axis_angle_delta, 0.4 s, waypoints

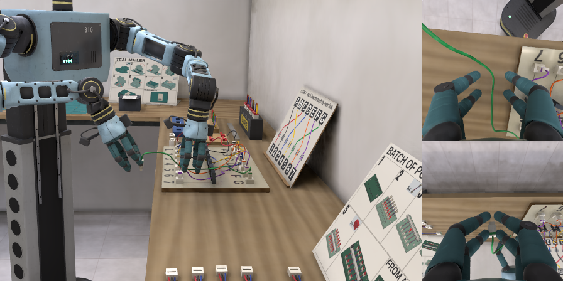R 454 -115 134, 39 32 -86, -64 77 0, 4, tips 18 -10 131, 19 10 131, -19 13 132, -19 -13 132. L 532 35 108, -9 -9 -99, -70 72 0, 39, tips 18 28 131, 19 -28 131, -19 -28 131, -19 28 131. Base. Camera 1336 -1040 509, -55 80 -24, 82 57 3

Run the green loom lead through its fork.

right position: 0.0 0.0 0.0; gripper: 0.4; thumb: 0.0 0.1 0.0; index: 0.0 -0.1 0.0; middle: 0.0 -3.7 -2.5; ring: 0.0 3.7 -2.5
left position: -0.1 0.0 -0.3; rotation: -0.51 0.30 0.81 0.9; gripper: 3.7; thumb: 0.0 -0.3 0.0; index: 0.0 0.2 0.0; middle: 0.0 0.3 0.0; ring: 0.0 -0.2 0.0
base: 0.0 0.0 0.0
